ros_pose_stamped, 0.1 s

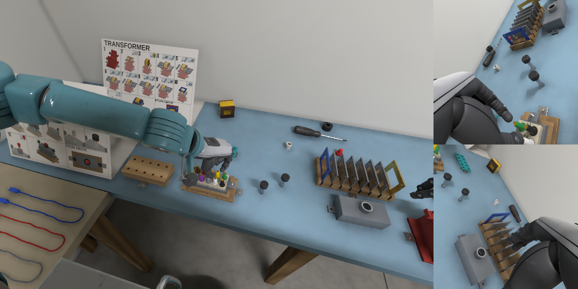R 380 -372 192, 1 -1 -100, 87 50 0, 96, tips 15 -12 123, 21 106 124, 4 106 125. L 413 97 133, 0 0 -100, -76 64 0, 9, tips 15 -29 124, 15 -64 125, 7 -43 74. Base. Head 15 48. Camera 120 20 577, 65 17 -74, 26 -97 0
right_pose: {position: {x: 0.3796, y: -0.3721, z: 0.1924}, orientation: {x: 0.500, y: 0.866, z: -0.001, w: 0.004}}
right_gripper: {position: 0.0960}
right_thumb: {thumb_x: 0.0150, thumb_y: -0.0120, thumb_z: 0.1231}
right_index: {index_x: 0.0212, index_y: 0.1056, index_z: 0.1243}
right_middle: {middle_x: 0.0041, middle_y: 0.1063, middle_z: 0.1253}
left_pose: {position: {x: 0.4131, y: 0.0971, z: 0.1328}, orientation: {x: 0.422, y: -0.907, z: 0.001, w: 0.000}}
left_gripper: {position: 0.0091}
left_thumb: {thumb_x: 0.0154, thumb_y: -0.0295, thumb_z: 0.1240}
left_index: {index_x: 0.0151, index_y: -0.0636, index_z: 0.1254}
left_middle: {middle_x: 0.0066, middle_y: -0.0435, middle_z: 0.0741}
base: {forward: 0.0000, left: 0.0000, turn_left: 0.000}
head: {pan: 0.263, tilt: 0.838}

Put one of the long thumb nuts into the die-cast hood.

right_pose: {position: {x: 0.3798, y: -0.3716, z: 0.1923}, orientation: {x: 0.500, y: 0.866, z: -0.002, w: 0.003}}
left_pose: {position: {x: 0.4134, y: 0.0970, z: 0.1334}, orientation: {x: 0.421, y: -0.907, z: 0.000, w: 0.001}}
left_thumb: {thumb_x: 0.0156, thumb_y: -0.0293, thumb_z: 0.1240}
left_index: {index_x: 0.0151, index_y: -0.0636, index_z: 0.1256}
left_middle: {middle_x: 0.0058, middle_y: -0.0432, middle_z: 0.0733}
base: {forward: 0.0001, left: -0.0002, turn_left: 0.000}
